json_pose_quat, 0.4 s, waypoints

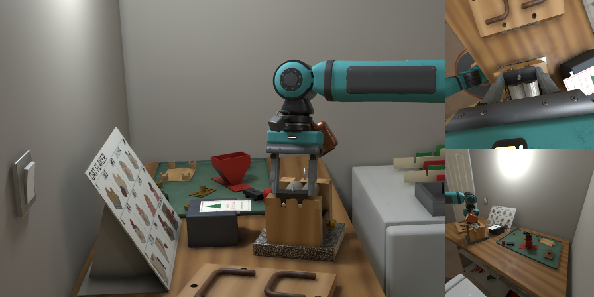R 491 -83 146, 7 25 -96, 96 -28 0, 64. Base. Camera 557 1390 616, 5 -97 -25, -100 -4 -5
{"arm": {"position": [0.491, -0.083, 0.146], "rotation": [0.081, -0.792, -0.595, -0.105], "gripper": 0.064}, "base": [0.000, 0.000, 0.000]}

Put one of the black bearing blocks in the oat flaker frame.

{"arm": {"position": [0.491, -0.084, 0.145], "rotation": [0.081, -0.790, -0.599, -0.105], "gripper": 0.076}}
